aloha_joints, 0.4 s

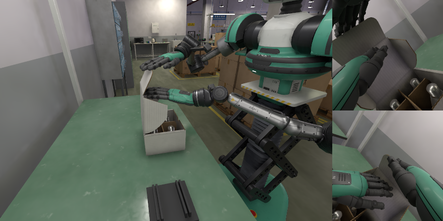R joints 45 43 -40 126 29 -64 37, 523 -65 255, 40 20 -89, 81 37 45, 29, tips 55 104 74, 27 144 97, 4 152 104, -18 145 98, -40 123 85. L joints 30 28 -46 111 9 -34 29, 539 -34 148, 51 -36 -78, -63 46 -62, 30, tips 55 -104 74, 27 -143 97, 4 -154 102, -17 -144 98, -40 -123 85. Torso joints 266. Base. Camera 712 506 422, -29 -85 -44, -94 33 -2
[0.529, 0.486, -0.798, 1.929, 0.164, -0.592, 0.497, 0.31, 0.055, -0.104, 0.074, 0.027, -0.143, 0.097, 0.004, -0.154, 0.102, -0.017, -0.144, 0.098, -0.040, -0.123, 0.085, 0.792, 0.748, -0.705, 2.204, 0.509, -1.115, 0.647, 0.31, 0.055, 0.104, 0.074, 0.027, 0.144, 0.097, 0.004, 0.152, 0.104, -0.018, 0.145, 0.098, -0.040, 0.123, 0.085, 0.266, 0.000, 0.000, 0.000]

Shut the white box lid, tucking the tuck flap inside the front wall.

[0.538, 0.486, -0.802, 1.926, 0.174, -0.598, 0.495, 0.30, 0.055, -0.104, 0.074, 0.027, -0.143, 0.097, 0.004, -0.154, 0.102, -0.017, -0.145, 0.098, -0.040, -0.123, 0.085, 0.600, 0.779, -0.736, 2.258, 0.123, -0.907, 0.706, 0.31, 0.055, 0.104, 0.074, 0.027, 0.144, 0.093, 0.005, 0.153, 0.102, -0.018, 0.145, 0.098, -0.040, 0.123, 0.085, 0.266, 0.000, 0.000, 0.000]
